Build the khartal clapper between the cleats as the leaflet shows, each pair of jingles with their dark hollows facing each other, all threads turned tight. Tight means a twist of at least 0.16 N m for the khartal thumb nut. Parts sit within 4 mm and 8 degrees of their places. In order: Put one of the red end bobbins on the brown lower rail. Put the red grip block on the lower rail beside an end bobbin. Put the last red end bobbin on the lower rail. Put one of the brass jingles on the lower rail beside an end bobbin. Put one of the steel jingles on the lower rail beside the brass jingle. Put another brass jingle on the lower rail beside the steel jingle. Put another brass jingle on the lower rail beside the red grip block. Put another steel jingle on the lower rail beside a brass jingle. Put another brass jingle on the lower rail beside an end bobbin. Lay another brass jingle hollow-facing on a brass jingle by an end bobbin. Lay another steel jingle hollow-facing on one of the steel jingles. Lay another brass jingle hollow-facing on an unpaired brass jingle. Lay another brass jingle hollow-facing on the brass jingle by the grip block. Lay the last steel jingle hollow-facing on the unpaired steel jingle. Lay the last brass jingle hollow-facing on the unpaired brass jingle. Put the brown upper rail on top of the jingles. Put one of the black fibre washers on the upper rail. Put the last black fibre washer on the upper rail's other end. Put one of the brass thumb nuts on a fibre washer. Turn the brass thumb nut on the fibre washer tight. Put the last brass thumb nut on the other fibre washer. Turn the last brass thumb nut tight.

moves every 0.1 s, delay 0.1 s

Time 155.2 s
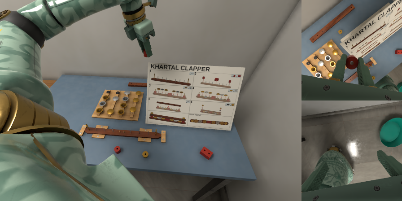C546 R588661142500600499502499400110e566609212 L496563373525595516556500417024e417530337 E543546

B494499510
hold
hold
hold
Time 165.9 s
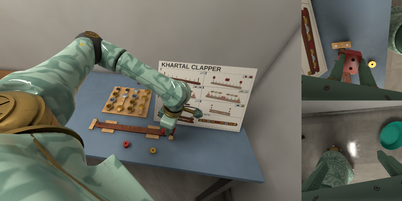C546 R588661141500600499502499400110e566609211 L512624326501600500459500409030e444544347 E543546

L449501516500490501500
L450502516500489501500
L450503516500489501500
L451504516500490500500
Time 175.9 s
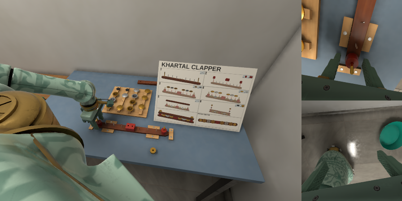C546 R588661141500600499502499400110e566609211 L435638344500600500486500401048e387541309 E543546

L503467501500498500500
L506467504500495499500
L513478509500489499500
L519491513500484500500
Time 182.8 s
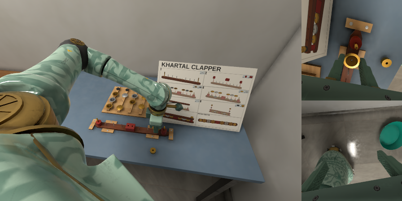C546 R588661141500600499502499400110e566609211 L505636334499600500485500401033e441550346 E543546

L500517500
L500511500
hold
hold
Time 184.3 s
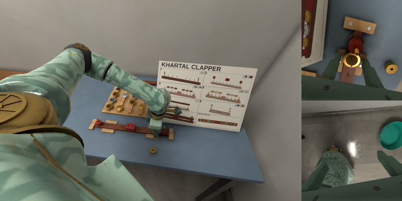C546 R588661141500600499502499400110e566609211 L505637334500600500485500401048e440550345 E543546

L495465504500497500500
L485475513500491500500
L476488522499485500500
L472497528499482500500
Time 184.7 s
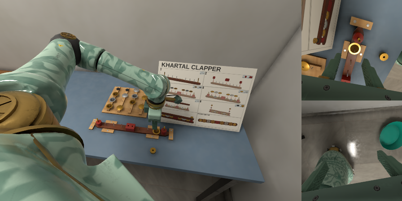C546 R588661142500600499502499400110e566609212 L500625338500600500494500400048e432544344 E543546

L473501531500481500500
L476503532500481500500
L479503533500482500500
L480504536500482501500
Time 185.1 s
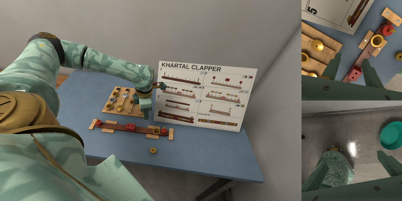C546 R588661141500600499502499400110e566609211 L490626352500600499523499403048e423544341 E543546

L482506537500481501500
L485507537501481500500
L487507537501482500500
L487506538501482500500
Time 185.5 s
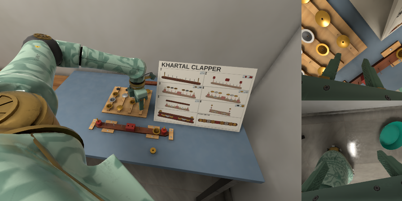C546 R588661141500600499502499400110e566609211 L482629368500600499549500413048e423545341 E543546

L488506538501482500500
L488507538501482500500e513501505
L489508536501482500500
L490507532501485500500
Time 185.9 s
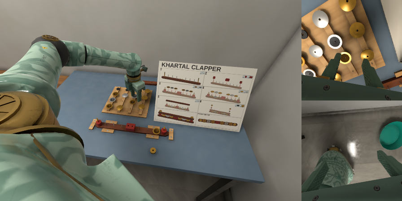C546 R588661141500600499502499400110e566609211 L477632384500600500571500429048e429546343 E543546

L491506524501488500500
L495503513501493500500
L499501504
hold
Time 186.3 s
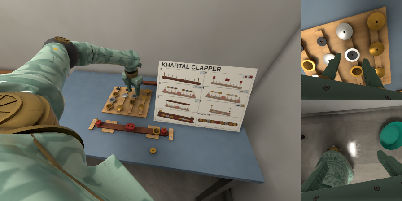C546 R588661141500600499502499400110e566609211 L474634393500600500581500441048e432548344 E543546

hold
L500505499
L501511499
L501514499
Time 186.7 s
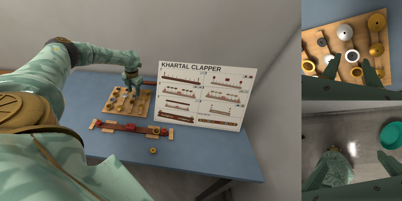C546 R588661141500600499502499400110e566609211 L474636393499600500581501441048e433549344 E543546

L501513500
L501507500
hold
hold
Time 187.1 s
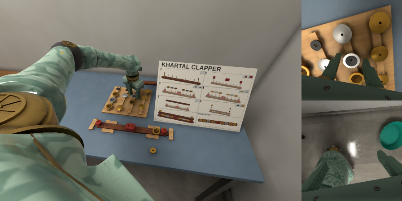C546 R588661141500600499502499400110e566609211 L475640393499600500581501441048e435550344 E543546

L499499499500500500460
L499499500500500500460
L500500500500500500466
hold
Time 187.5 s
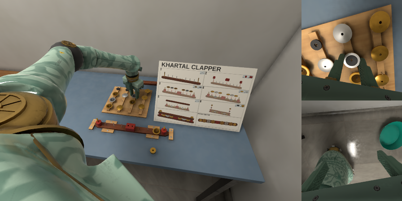C546 R588661141500600499502499400110e566609211 L475640393499600500581501441033e435550344 E543546

hold
hold
L500485499
L501473495500502499500
L505474483500509499500
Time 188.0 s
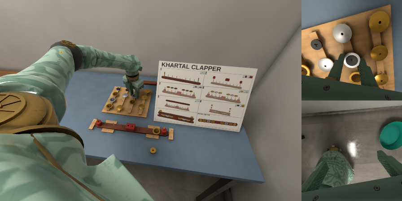C546 R588661141500600499502499400110e566609211 L475636393500600501580501440033e431548343 E543546

L508484471499516500500
L510490465499519501500
L511493464500519501500
L511494464500519500500e491494497
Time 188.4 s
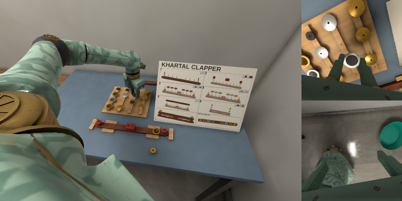C546 R588661141500600499502499400110e566609211 L478629380500600501564501423033e424545341 E543546

L511495463499519500500
L512495464499519500500
L513495464499520500500
L513496464499520500500
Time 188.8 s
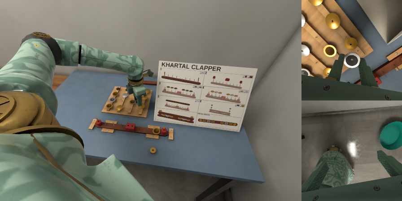C546 R588661141500600499502499400110e566609211 L483627365500600501540501408033e422543340 E543546

L513497464499519500500
L513498465500519500500
L514499465500519500500
L515500465500519501500
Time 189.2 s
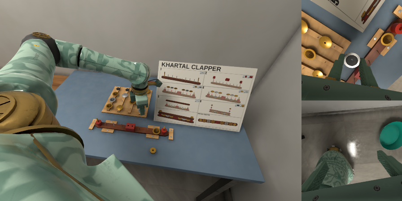C546 R588661141500600499502499400110e566609211 L489626349500600501511501401033e423544341 E543546

L514502466500519501500
L510512474499514500500
L506520483499509500500
L503514492
